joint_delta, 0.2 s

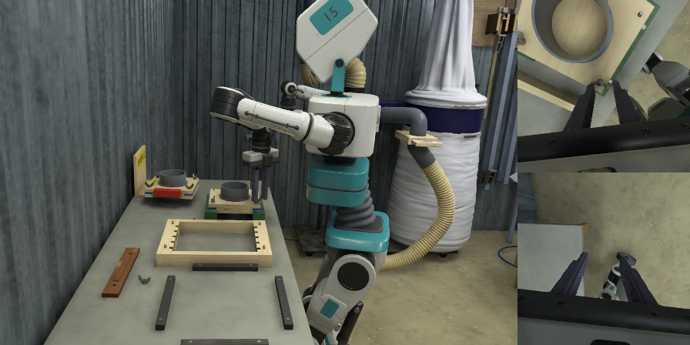R joints 119 94 -105 124 -83 103 -72, 309 -419 170, 0 0 -100, -98 -21 0, 60. L joints 107 23 -109 127 -83 71 66, 300 61 93, -1 0 -100, -55 -83 1, 34. Torso joints 361. Base. Camera -70 1545 608, 24 -93 -27, -97 -26 4

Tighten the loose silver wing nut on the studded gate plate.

R501500501501500501501500 L493469507449506505503501 B500500500
